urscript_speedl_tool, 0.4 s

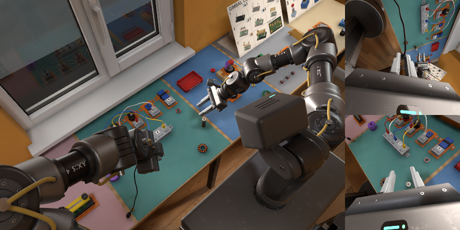R 78 971 685, -70 70 -12, -16 0 99, 40. L -85 725 347, 21 92 34, -18 -30 94, 13. Base. Camera 1130, -4 83 56, 100 5 0

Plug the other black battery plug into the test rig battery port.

speedl(in_tool([0.058, -0.085, 0.087, 0.22, 0.00, -0.22]), a=5) # right
rq_move(163) # right
speedl(in_tool([-0.061, 0.080, -0.112, 0.00, 0.00, 0.00]), a=5) # left
rq_move(255) # left
set_base([0.000, 0.000, 0.000])
